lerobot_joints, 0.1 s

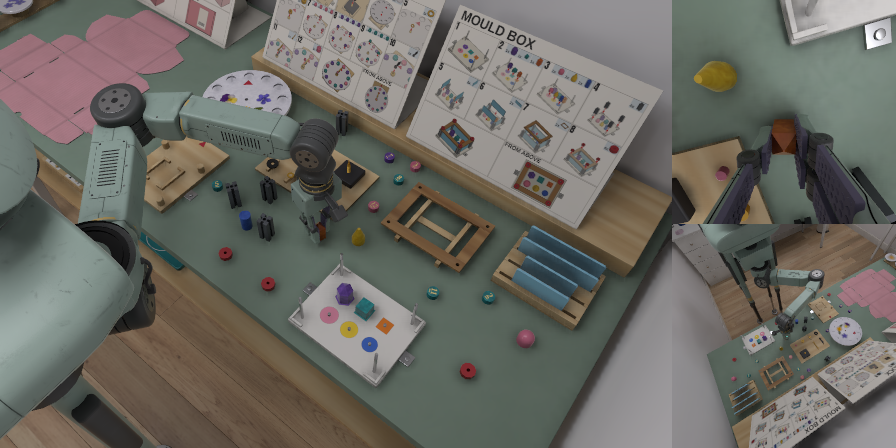R joints -51 94 85 123 84 92 35, 624 -73 34, 0 0 -100, -96 29 0, 20. Torso joints 618. Base. Camera 113 -516 987, 46 36 -81, 61 -79 0
{"j1.pos": -51.1, "j2.pos": 93.7, "j3.pos": 85.0, "j4.pos": 122.8, "j5.pos": 84.3, "j6.pos": 92.2, "j7.pos": 34.9, "grip.pos": 17, "t1.pos": 618.2, "forward.pos": 0.0, "left.pos": 0.0, "turn_left.pos": 0.0}

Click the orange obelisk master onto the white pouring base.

{"j1.pos": -51.1, "j2.pos": 94.1, "j3.pos": 84.3, "j4.pos": 122.7, "j5.pos": 83.6, "j6.pos": 92.6, "j7.pos": 34.9, "grip.pos": 1, "t1.pos": 618.4, "forward.pos": 0.0, "left.pos": 0.0, "turn_left.pos": 0.0}
